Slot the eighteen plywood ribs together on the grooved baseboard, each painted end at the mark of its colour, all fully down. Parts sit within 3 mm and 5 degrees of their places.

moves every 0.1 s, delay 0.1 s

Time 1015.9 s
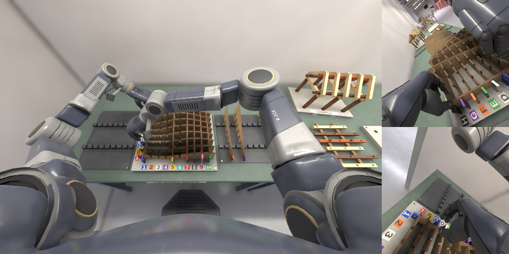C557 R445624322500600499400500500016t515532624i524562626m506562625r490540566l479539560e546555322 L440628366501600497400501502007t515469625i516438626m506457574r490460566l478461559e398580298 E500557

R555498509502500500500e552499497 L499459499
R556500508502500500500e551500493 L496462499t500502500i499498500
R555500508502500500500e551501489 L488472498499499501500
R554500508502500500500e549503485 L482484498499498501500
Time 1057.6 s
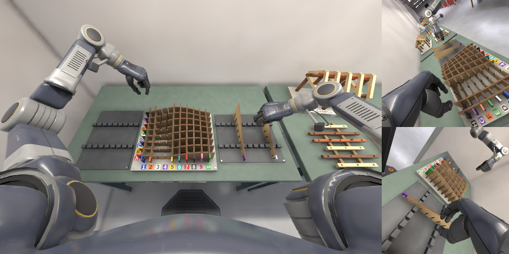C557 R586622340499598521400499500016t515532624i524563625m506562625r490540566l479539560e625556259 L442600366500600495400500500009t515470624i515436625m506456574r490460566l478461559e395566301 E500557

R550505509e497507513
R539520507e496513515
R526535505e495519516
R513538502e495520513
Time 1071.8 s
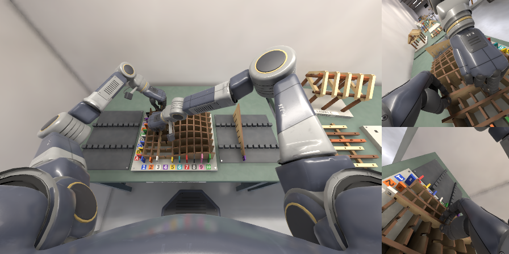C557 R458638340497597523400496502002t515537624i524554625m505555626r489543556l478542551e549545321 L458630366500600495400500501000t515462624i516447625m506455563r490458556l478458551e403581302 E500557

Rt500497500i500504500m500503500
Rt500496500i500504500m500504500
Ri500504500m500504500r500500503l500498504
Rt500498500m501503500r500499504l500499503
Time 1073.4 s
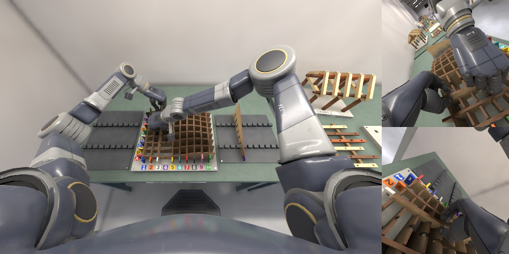C558 R458638340497597523400496502013t515533625i524560625m506561626r490540566l479539559e549544321 L458630366500600495400500501000t519462624i524447625m506455563r490457556l478458551e403581301 E500557

Lt503480492i501518492
L501499501
hold
R501495497t500501500
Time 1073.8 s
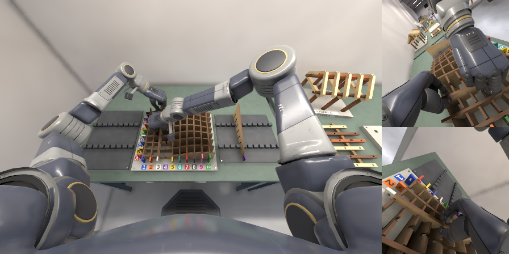C557 R458638340497597523400496502013t515533625i524560625m506561626r490540566l479539559e549544321 L458630367500600495400500501000t517462624i518447626m506455563r490457556l478458551e403581302 E500557

R501486494499500500500
R501486486498500499500t500503499i499498499m500498499
R502496474497499498500t501508498i499496499m500496498r500500499l500500499e501497500
R502503467496499498500t500505500i500495500m500495500r501500500l500500501e500501500
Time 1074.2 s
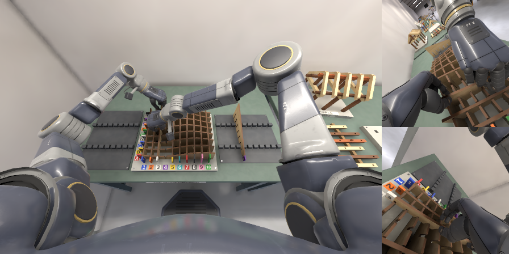C557 R458634337498598522400497502012t515534624i524560625m506560625r490540566l479539559e550541321 L458630367500600495400500501000t517462624i518447626m506455563r490457556l478458551e403581302 E500557

R502505465495499498500i500497501
R502507469496499499500t500501501i500497501m500497501r500500501
R501509478497499499500t500503500i500495500m500495500
R502512487t500504500i500495500m500495500 L501501499
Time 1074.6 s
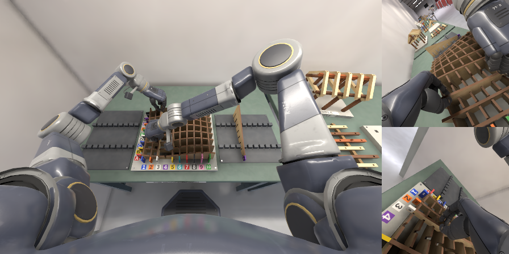C557 R458636324500599516400500500002t515539624i524556626m506556625r491540566l479539560e549541321 L458630367500600495400500501000t517462624i518447626m506455563r490457556l478458551e403581302 E500557

R502512494t500502499i500498499m500499499l500500499 L501506500501500500500
R501511497t501509497i499495498m500496498r500501498l500500498 L501510500
R501511499t501516494i498491496m499493496r500500497l501500497 L501512500500500500500
R501511500t502516494m499492497r500500497 L501512500
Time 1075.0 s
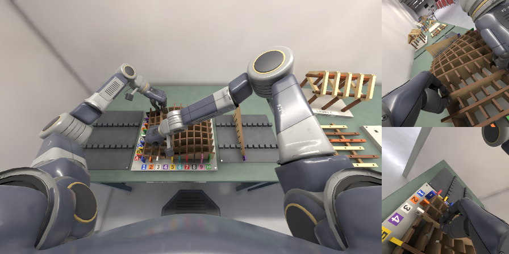C557 R458641321501599514400501500000t515542624i524551625m506552625r490540566l478539559e547545322 L458632367501600496400501501000t517462624i518447626m506455563r490457556l478458551e404582302 E500557

R501512499t501506498i499496499m500497499r500500497l501501497 L501512500e504502501
R501510499t500501500i499498500m501500500r500500497 L501509500e502499501
Rt500502500r500500497l500500498 Le502500501
R503503499t500506498i499497499m500500501r500501498l500500498 Lt502490497i500509497
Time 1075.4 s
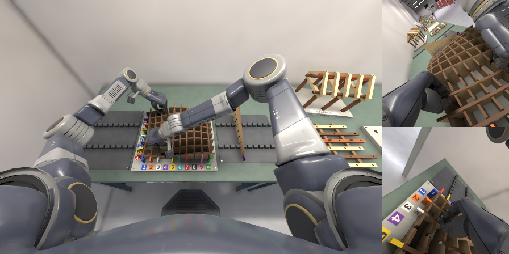C557 R458646321500599514400500500000t515542624i524550625m506549623r490540562l479540556e547550322 L458636367501600496400501501000t517462624i518447626m506455563r490457556l478458551e404583302 E500557

R503500499t501510497i499496498m500499500 L501502499500500500500t501500500i500500501
R503497499t501508497i499497498m500499500l500501500e500495500 L501501499t500501500i500498500
R502494500t500501499i500502500m500503501r500500502l500500502e498490499 L501499499t500503500i501498500
R501491499t500493500i500507500m500508501 Lt499504500i500494500
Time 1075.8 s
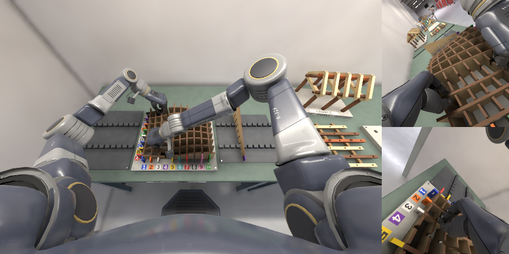C557 R458646321500599514400501500000t515543624i524550625m506550624r490541560l479540554e547549322 L458637367501600496400501501000t518463624i518445627m506455563r490457556l478458551e405583302 E500557

R501491497t500488501i500509500m500511501 L501497498i500495499
R501492498i499510500r500500502l500500502 Lt500502500i500493499
R501497498m500505500 Lt499500500i499494499m500501503r500501502l500501501
Rr500500502 Li498496500m500501506r500500504l500500503
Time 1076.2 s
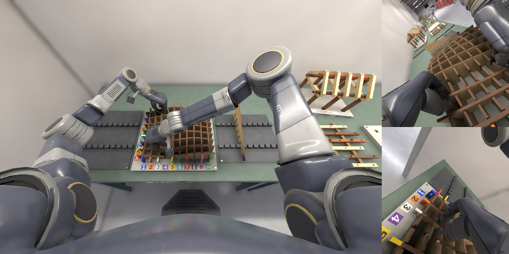C557 R458641321500599514400500500011t515534624i524559625m506561625r490541562l478540556e547545321 L458636367501600496400501501003t517467624i518443626m506455563r490457556l478458551e404583302 E500557

Ri500501500r500500502l500500502 Li498499500r500501504l500501504
Rr500500502 Lt499500500r500503504
Lm500500502r500503504l501503504
Rl501499501 Li499500500m500500502r500501504l501502503
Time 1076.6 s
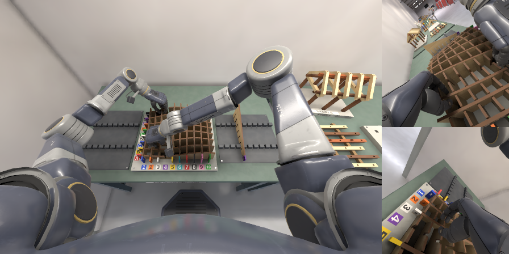C557 R458641321500599514400501500016t515532625i523563625m506562625r490541565l478540559e547545321 L458636367501600496400501501004t516467624i516439626m506456568r490458561l478459555e404583302 E500557

Lm500500502r500499503l501501503
Lm500500502r500500502
L501500498m500500502r500500502l500500502
Lm500500502l500500501
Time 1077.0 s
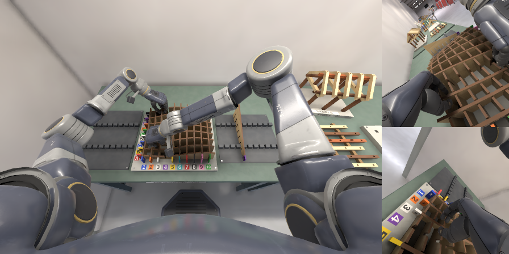C557 R458641321500599514400501500016t515531625i524563625m506562625r490541566l479539560e547545321 L458636367501600496400501501004t516467624i515439626m506456571r490460565l479461559e404583302 E500557

Lm500500502
Lm500500502
hold
R501497498 L501497499t499502500i500499500
R501485498 L501486499
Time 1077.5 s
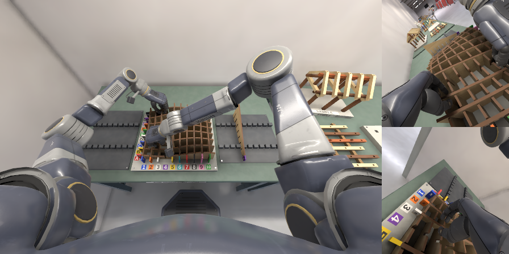C557 R458641321501599514400501500016t515531625i524563625m506562625r490541566l479539560e547545321 L458636367501600496400501501004t516467624i515439626m507457574r490460566l479461560e404583301 E500557

R502471499 L501473499
R506460499e513472495 L501464498e496483504
R513456500e520470494 L501460498i500499500e496480505
R528468503e533479493 L501458499e498480506
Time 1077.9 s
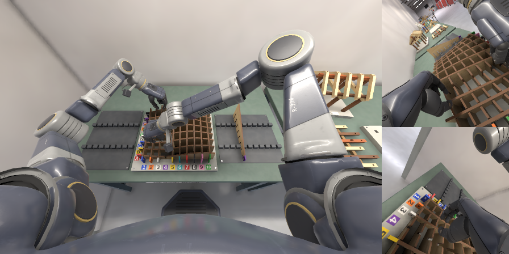C557 R461626321500599514400500500016t515531625i524563625m506562625r490541566l479539560e553533319 L458622367501600496400501501007t515469624i515438626m507456574r490460566l479461560e402577302 E500557

R544486507501500500500e545491493 L501458499e498481506
R552496510e551499491 L502458499e499480506
R553499510501500500500e553504488 L502458499t500501500e501479506
R552500509501500500500e553509485 L499459498e501479506
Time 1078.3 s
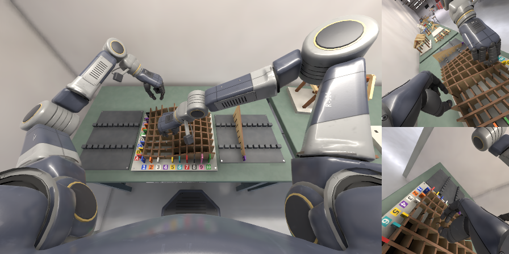C557 R478622325500599516400500500016t515531625i524563625m506562625r490541566l479539560e568530316 L458606367501600496400501501007t515469624i516437626m507456574r490460566l479461560e401571304 E500557

R552501508501500500500e554514481 L495462498t500502500i499498500e500480504
R552500509501500500500e554518476 L487472497
R552500509501500500500e553521471 L482483497499499501500
R552500510502500500500e548522467 L487493498i500499500
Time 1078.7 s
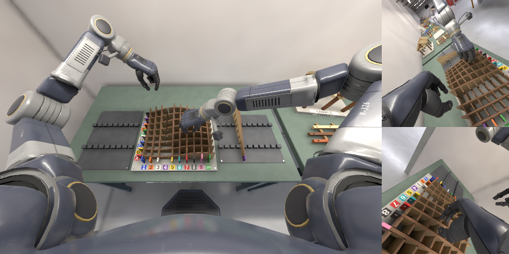C557 R501622330499599517400499500016t515531625i524563625m506562625r490541566l479539560e591535308 L454592366501600496400501501009t515471624i515436626m507456574r490460566l479461560e399563305 E500557

R552500510e542522465 L496498499
R552501510501500499500e535521465
R552501510501500499500e531519464
R552500510e525519465
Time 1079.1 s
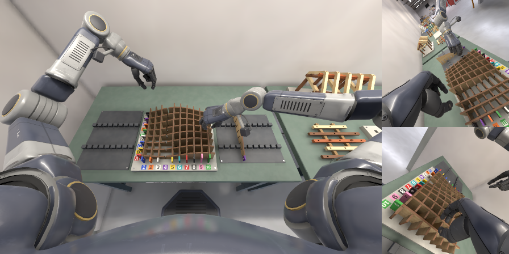C557 R523622334500598519400499500016t515531625i524563625m506562625r490541566l479539560e610543292 L452591366500600495400500500010t515471624i515436626m507456574r490460566l479461560e398561304 E500557

R552499510501500500500e520515467
R551500509502500500500
R551500510
R552501510501500499500e508512479
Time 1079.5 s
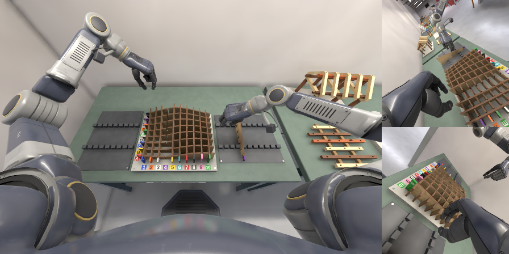C557 R546623339499598521400499500016t515531625i524563625m506562625r490541566l479539560e620552276 L452592366500600495400500500010t515471624i515436626m507456574r490460566l479461560e398562305 E500557

R550504510e506508483
R541517508501500499500e503515489
R529530505e500521496 L499499499
R516533502e498522500
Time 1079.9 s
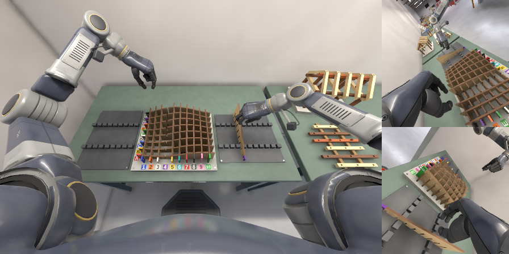C557 R567630343499597522400499501016t515531625i524563625m506562625r490541566l479539560e623560267 L452591367500600495400500500010t515471624i515436626m507456574r490460566l479461560e398561305 E500557

R505529500e497517504
R499516499
hold
hold
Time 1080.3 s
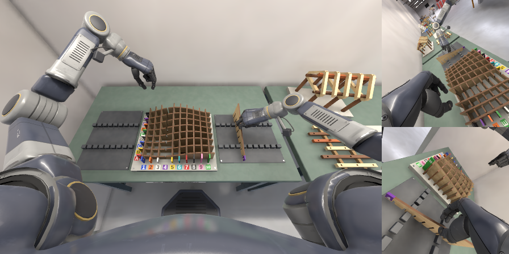C557 R568638343500598522400500500016t515531625i524563625m506562625r490541566l479539560e622564268 L451591366500600495400500500010t515471624i515436626m507456574r490460566l479461560e398561304 E500557

hold
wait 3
R499500499 L499500499
R498500500
hold
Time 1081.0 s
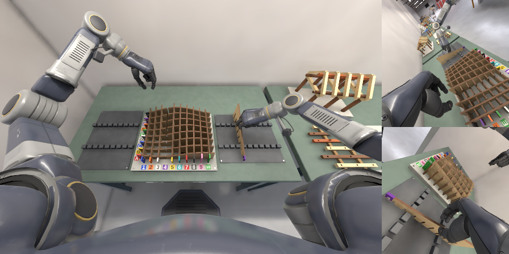C557 R568638344500598522400500500016t515531625i524563625m506562625r490541566l479539560e622564268 L451591367500600495400500500010t515471624i515436626m507456574r490460566l479461560e398561305 E500557

R499499499
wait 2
R499507499501499500500
R499515500
R499517500
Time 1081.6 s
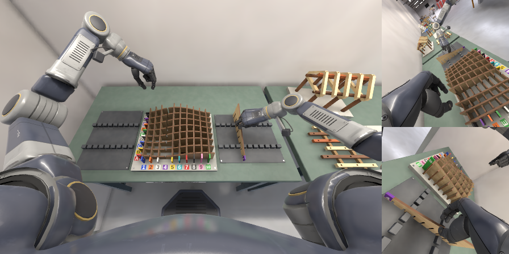C557 R568639344500597523400500500016t515531625i524563625m506562625r490541566l479539560e622565268 L451591367500600495400500500010t515471624i515436626m507456574r490460566l479461560e398561305 E500557

R499514500
R500508499
hold
L499499498
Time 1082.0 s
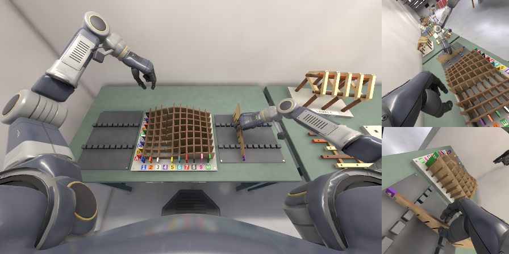C557 R568645344500597523400500500016t515531625i524563625m506562625r490541566l479539560e621569268 L451591367500600495400500500010t515471624i515436626m507456574r490460566l479461560e398561304 E500557

Rt500505500i500496500m500496500
Rt500506500i500495500m500495500
Rt500506500i500495500m500495500
Rt500506500i500495500m500495500
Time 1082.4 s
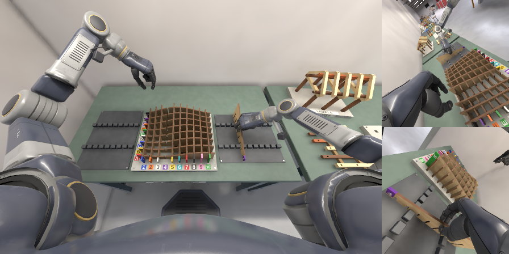C557 R568645344500597523400500500008t516536625i524559625m506558625r490541566l479539560e621569268 L451591366500600495400500500010t515471624i515436626m507456574r490460566l479461560e398561305 E500557

Rt499505500i500495500m500495500
Rt499501500i500495500m500499500
Rt500507498i499498499m500498499
Rt501515495i499495498m500495497r500500498l500500498
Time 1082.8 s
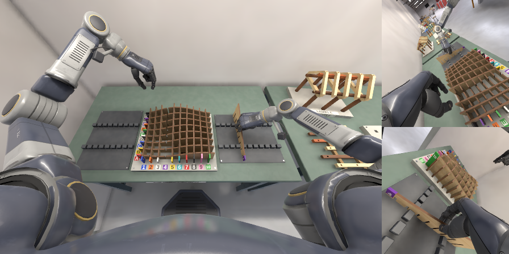C557 R568645344500597523400500500004t515537626i524555626m506556626r490541566l479539560e621569268 L451591366500600495400500500010t515471624i515436626m507456574r490460566l479461560e398561305 E500557

Rt502523491i498492496m499491495r500500497
Ri498490496m499490495l501500497
Rt502522491i498489496m499489495r500500497
Rr500500497l501501497
hold
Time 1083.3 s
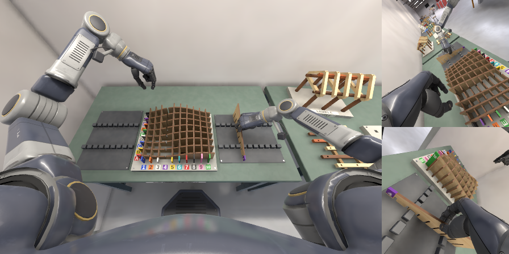C557 R568645344500597523400500500001t515540625i524555626m506556625r490541563l479539557e621569268 L451591366500600495400500500010t515471624i515436626m507456574r490460566l479461560e398561304 E500557

Rt503522491r500500497l500500498
Rl500500498
R500498499r499501497l500500498
R499490499e501491503
R499478500l500501498e502487502
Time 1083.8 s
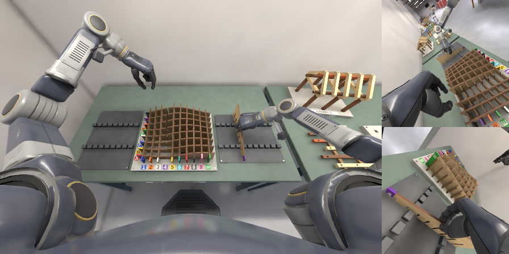C557 R568645344500597523400500500001t515540625i525555626m506555626r490541559l479540553e621569268 L451591366500600495400500500010t515471624i515436626m507456574r490460566l479461560e398561304 E500557

R500466499502500502500e504485495
R500457498505500504500r500501499e506484487
R500451498504500503500e505480490
R499447498502500502500r500501499l500501499e503477495
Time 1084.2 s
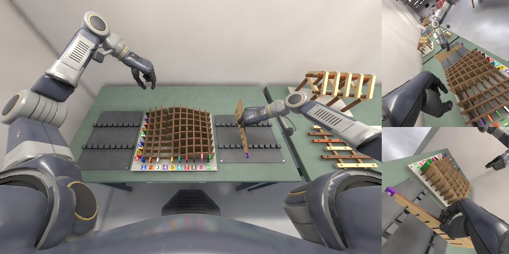C557 R568632344497596526400497500001t515540625i525555626m506555626r490542557l479541552e623562265 L451591366500600495400500500010t515471624i515436626m507456574r490460566l479461560e398561304 E500557

R496446499e502474498
R490450499e500472501
R472466498e497479510
R455483498e494485520
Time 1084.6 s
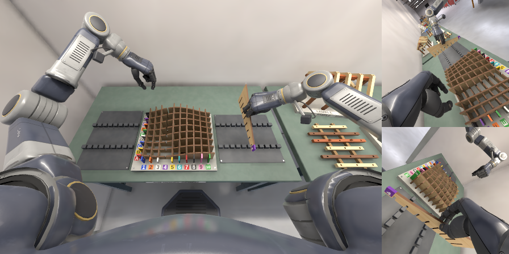C557 R566609344495596528400495500001t515540625i525555626m506555626r490542556l478542551e624551263 L451591367500600495400500500010t515471624i515436626m507456574r490460566l479461560e398562305 E500557

R447494497e492488525
R445499497e488488531 L499500499
R445500496e485487533
R446500496e482486535
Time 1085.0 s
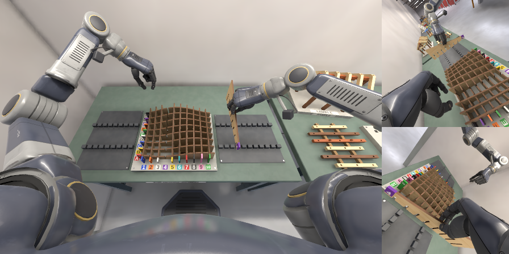C557 R544605343496596527400496500001t515540625i525555626m506555626r490542556l478542551e621544273 L451591367500600495400500500010t515471624i515436626m507456574r490460566l479461560e398561305 E500557

R446500496e479493537
R445500496e476497538
R445500496e471492538
R446500496e464486538
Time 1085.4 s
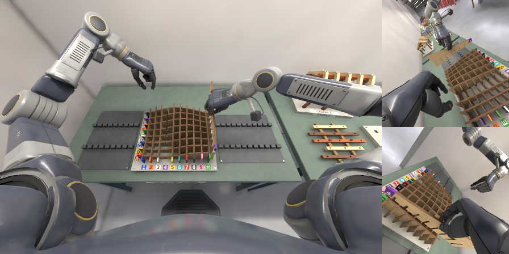C557 R518605342496596527400496500001t515540625i525555626m506555626r490542556l478542551e608538293 L451591366500600495400500500010t515471624i515436626m507456574r490460566l479461560e398561304 E500557

R446500496e459483536
R446500496e455484533
R446499496e451486530
R446500496e450488526
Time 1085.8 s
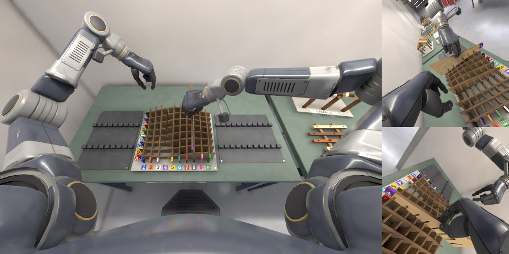C557 R497606341496596528400496500001t515540625i525555626m506555626r490542556l478542551e594532304 L451591366500600495400500500010t515471624i515436626m507456574r490460566l479461560e398561304 E500557

R448500496e449492522
R451500496e453495517
R460499496e462499512
R472499497t504522491i497489495r500501500e473501507
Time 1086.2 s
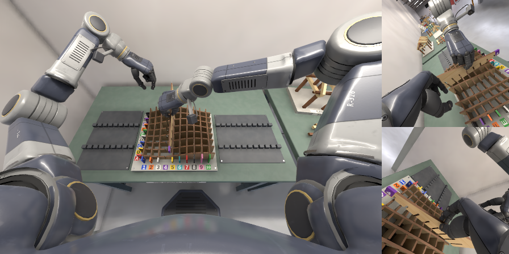C557 R472606340496596527400496500001t515540625i525555626m506555626r490542556l478542551e569528315 L451591366500600495400500500010t515471624i515436626m507456574r490460566l479461560e398562304 E500557

R487499498e486502504
R497499498e496502502
Re500502501
hold
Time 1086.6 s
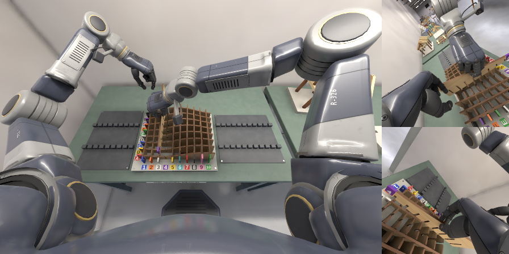C557 R466606340496596528400496500001t516540625i524555625m506555626r490543556l478542551e565527316 L451592366500600495400500500010t515471624i515436626m507456574r490460566l479461560e398562304 E500557

hold
R501499499
hold
hold
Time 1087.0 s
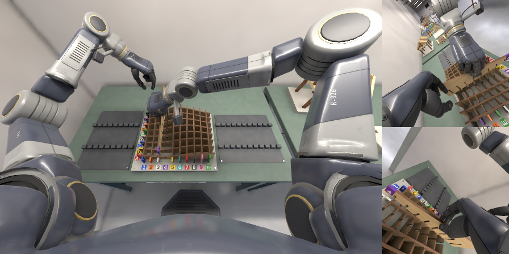C557 R466606340496596528400496500001t516540625i524555625m506555626r490543556l478542551e565527316 L451592366500600495400500500010t515471624i515436626m507456574r490460566l479461560e398562304 E500557

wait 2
R502500498
hold
R502499499
hold
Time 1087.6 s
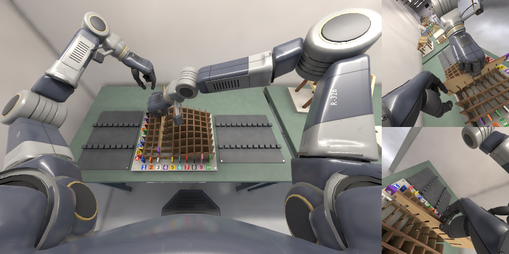C557 R466607340496596528400495500001t516540625i524555625m506555626r490543556l478542551e565527316 L451592366500600495400500500010t515471624i515436626m507456574r490460566l479461560e398562304 E500557

hold
hold
R502505498 L515500499
R502510498 L530502499
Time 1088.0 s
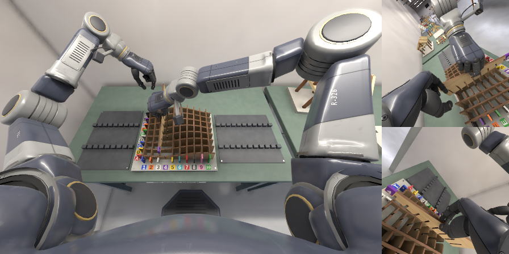C557 R467607340496596528400496500001t516540625i524555625m506555626r490543556l478542551e566528316 L453592367500600495400500500010t515471624i515436626m507456574r490460566l479461560e399562305 E500557

R503512499501500499500 L538506498
R503510499 L536510498t500499500i500502500e513504509
R502506499 L522515498i500501500
L507519499i500501500
